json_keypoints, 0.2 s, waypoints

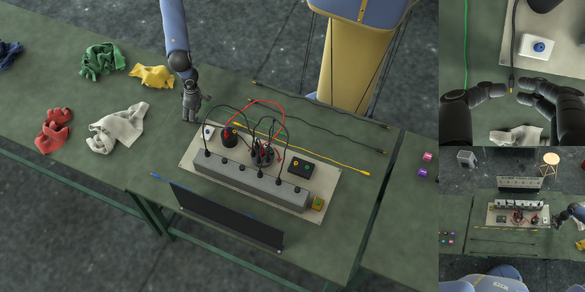R 693 -457 926, 11 0 -99, 97 22 10, 18, tips 0 -21 159, 15 19 160, -15 20 160. Base. Camera 1469 323 2623, -36 -31 -88, -51 86 -9
{"arm": {"points": [679.8, -457.2, 1044.9, 674.3, -461.2, 923.6, 710.8, -452.9, 927.5], "thumb": [0.0, -20.6, 158.7], "index": [15.2, 19.5, 160.1], "middle": [-15.2, 19.6, 160.2]}, "base": [0.0, 0.0, 0.000]}

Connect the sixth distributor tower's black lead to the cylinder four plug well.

{"arm": {"points": [694.1, -448.7, 1013.1, 682.8, -459.8, 892.6, 719.8, -451.0, 894.4], "thumb": [0.0, -21.0, 158.5], "index": [15.2, 19.7, 160.3], "middle": [-15.2, 19.7, 160.7]}}
